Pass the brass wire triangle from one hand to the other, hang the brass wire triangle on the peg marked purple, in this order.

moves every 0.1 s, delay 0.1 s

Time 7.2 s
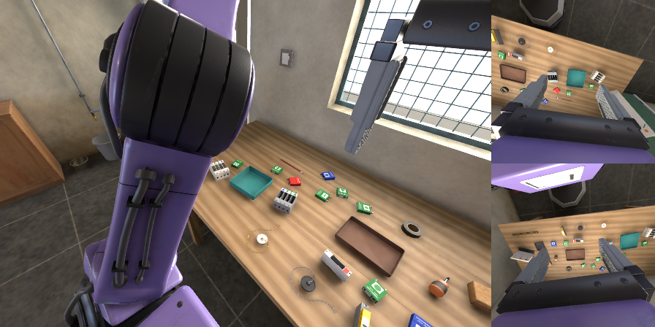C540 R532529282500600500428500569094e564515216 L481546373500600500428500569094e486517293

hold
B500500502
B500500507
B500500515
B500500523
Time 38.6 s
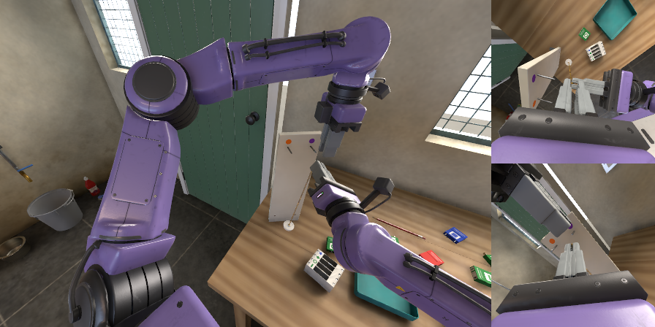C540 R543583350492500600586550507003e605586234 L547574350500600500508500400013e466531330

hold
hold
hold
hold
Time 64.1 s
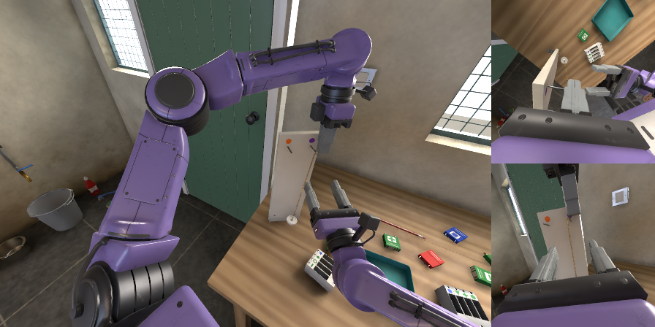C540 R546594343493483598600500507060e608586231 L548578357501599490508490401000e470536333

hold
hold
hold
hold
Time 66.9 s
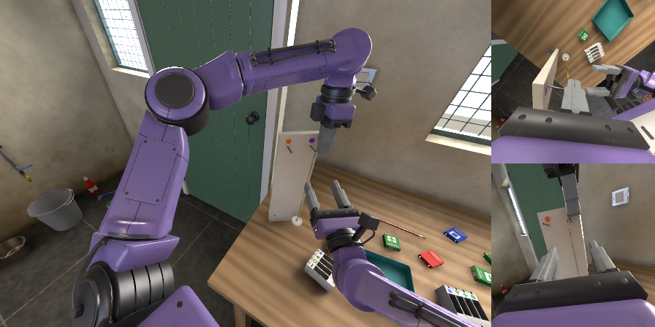C540 R546594343493483598600500507060e608586231 L548578357501599490508490401000e470536333

hold
hold
hold
hold
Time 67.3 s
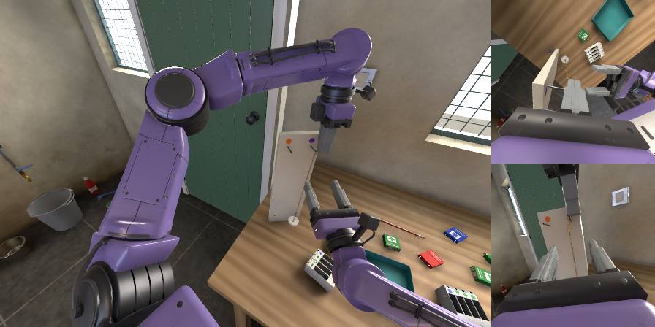C540 R546594343493483598600500507060e608586231 L548578357501599490508490401000e470536333

hold
hold
L500500501
L499500503
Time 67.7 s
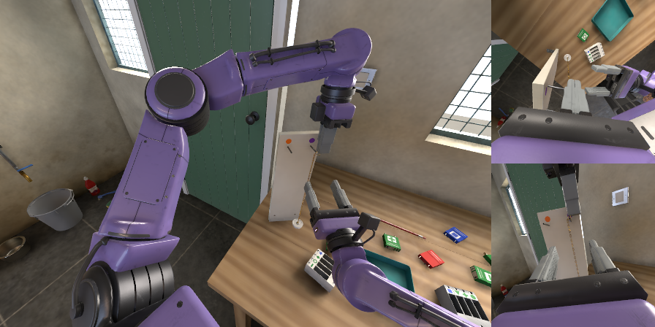C540 R546594343493483598600500507060e608586231 L548578357501599490508490401000e470536333

L499500504
L499500504
L499501504
L499501504
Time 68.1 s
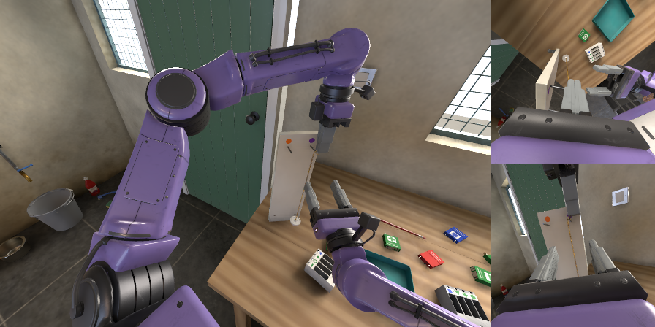C540 R546594343493483598600500507060e608586231 L548578359501599490508490401000e471536333

L499501505
L499500505
L499501506
L500501506
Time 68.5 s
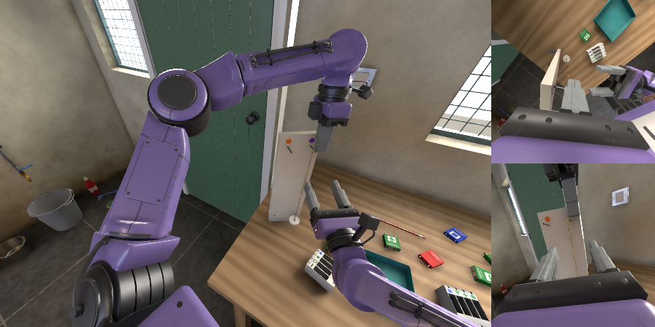C540 R546594343493483598600500507060e608586231 L548579360501599490508490401000e471537334

L500500507
L500500507
L500500505
hold
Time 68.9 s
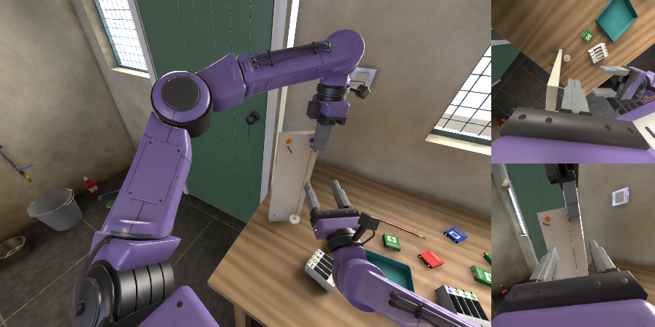C540 R546594343493483598600500507060e608586231 L547579363501599490508490401000e472537334

hold
hold
hold
hold
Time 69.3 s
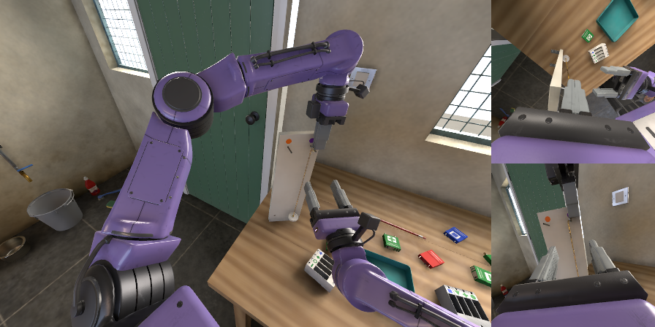C540 R546594343493483598600500507060e608586231 L547579363501599490508490401000e472538334

hold
hold
hold
hold
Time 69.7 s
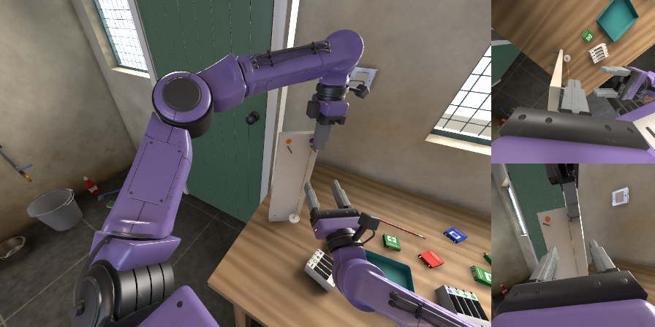C540 R546594343493483598600500507060e608586231 L548579363501599490508490401000e472538334

hold
hold
L500499499500500500510
L500499499500500500508
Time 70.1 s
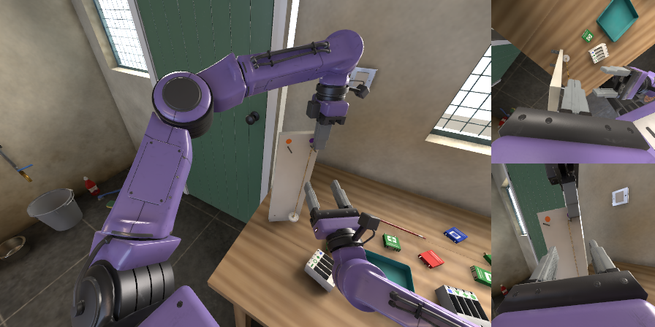C540 R546594343493483598600500507060e608586231 L548579363501599490508490401000e472538334

hold
R501500499 L500496499
R502500497 L500490496500500500508
R504500495 L501485493
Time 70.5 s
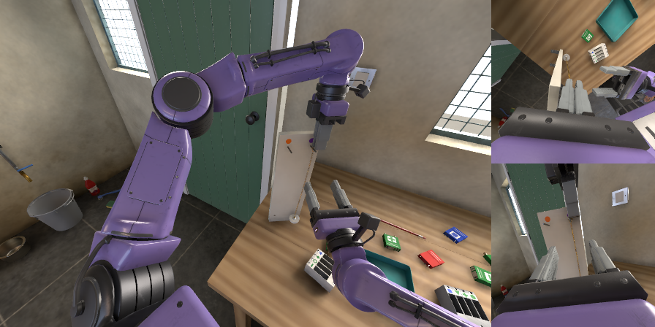C540 R546594343493483598600500507060e608586231 L547579363501599490508490401006e472537334

R506500494 L501482489500500500513
R509500494 L501481485
R512500494 L501479481500500500513
R514500493 L502478478
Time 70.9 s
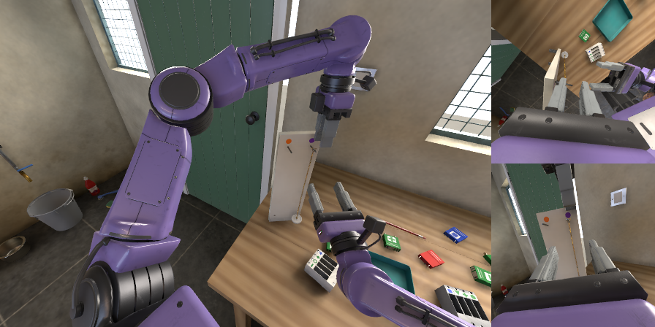C540 R548594342493483598600500508060e609586228 L548572360501599490508490401028e472535332

R516500493 L502477476
R512500494 L502482480
R507499497 L501490489
L500497497
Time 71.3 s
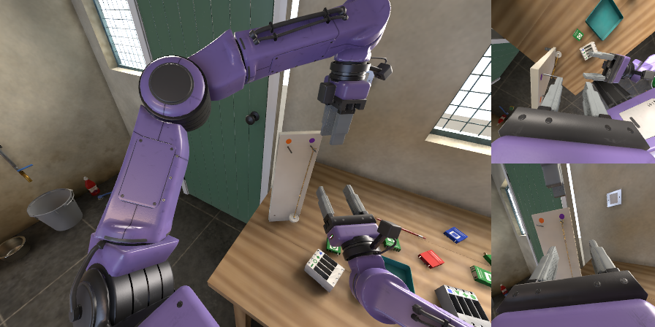C540 R553594339493483598600500507060e611586223 L548565352501600490508490401041e472531328

hold
hold
R500500500
hold
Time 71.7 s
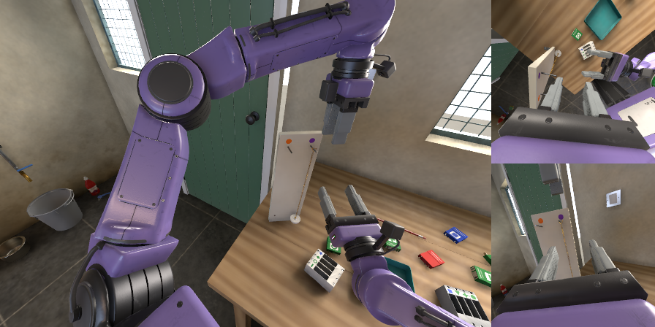C540 R554594339493483598600500508060e612586223 L548564351501599490508490401041e472530327

hold
hold
hold
hold
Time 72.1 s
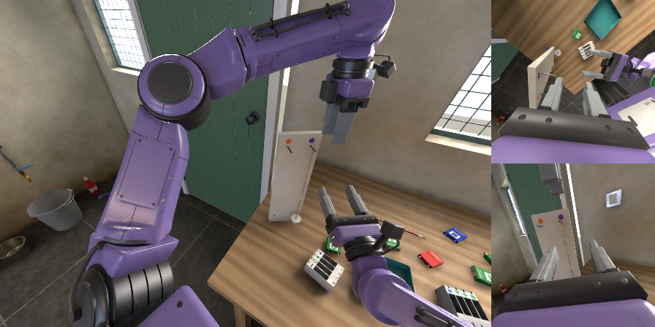C540 R554594339493483598600500507060e612586223 L548564351501599490508490401041e472530327

hold
hold
hold
hold
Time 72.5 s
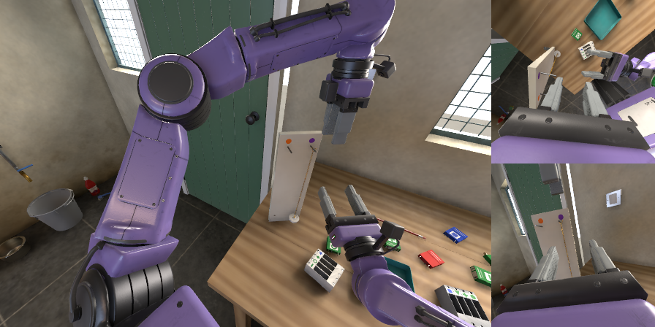C540 R554594339493483598600500507060e612586223 L548564351501599490508490401041e472530327

hold
hold
hold
hold
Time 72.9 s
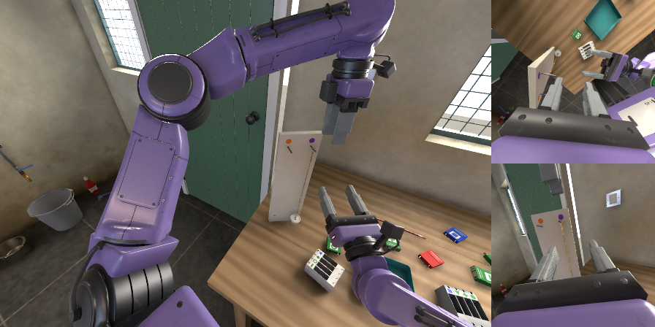C540 R554594339493483598600500507060e612586223 L548564351501599490508490401041e472530327

hold
hold
hold
hold
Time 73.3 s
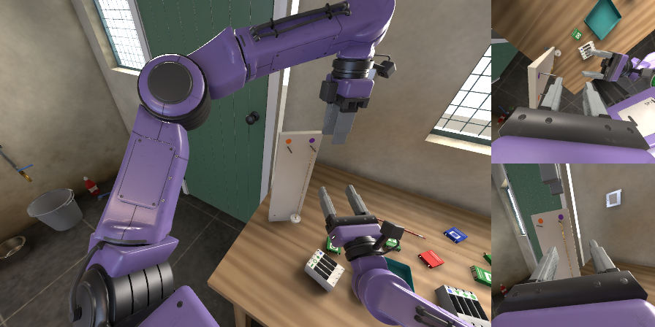C540 R554594339493483598600500507060e612586223 L548564351501599490508490401041e472530327

hold
hold
hold
hold
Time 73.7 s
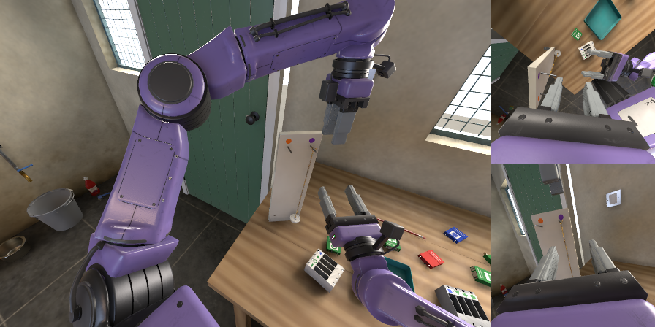C540 R554594339493483598600500507060e612586223 L548564351501599490508490401041e472530327

done
